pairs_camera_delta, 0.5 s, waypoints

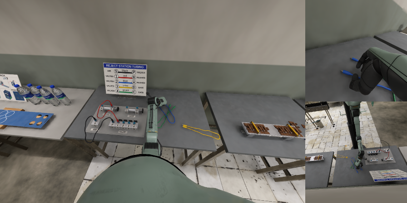R 58 21 1018, -19 34 92, 88 -35 31, 11, tips 23 35 129, 24 78 130, 8 52 90, -14 48 80. Base. Head -15 48. Camera 799, 0 -67 -74

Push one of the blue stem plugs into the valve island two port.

position x=-16 y=-3 z=+41 grip=+1 thumb thumb_x=+0 thumb_y=+0 thumb_z=+0 index index_x=+0 index_y=+0 index_z=+0 middle middle_x=+0 middle_y=+0 middle_z=+0 ring ring_x=+0 ring_y=+0 ring_z=+0 | base forward=+0 left=+0 turn_left=+0.0
